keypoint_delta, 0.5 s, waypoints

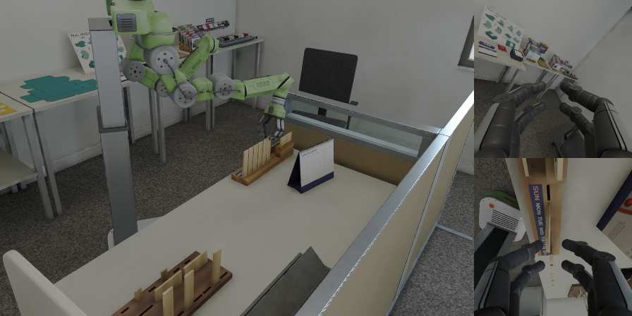R 175 771 1612, -22 91 -35, 79 -4 -61, 27, tips 18 -21 146, 18 22 147, -18 21 146, -18 -21 146. L -178 488 2214, -23 15 96, 77 -58 27, 20, tips 19 18 147, 18 -18 147, -18 -18 147, -18 18 147. Base. Camera 939, 2 48 88, 100 -4 0

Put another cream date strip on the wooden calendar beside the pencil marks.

R495469470503499498496499503t500500500i500499500m500499500r500500500 L500500500496503500503498502i500500500m500499500r500501500 B500500500
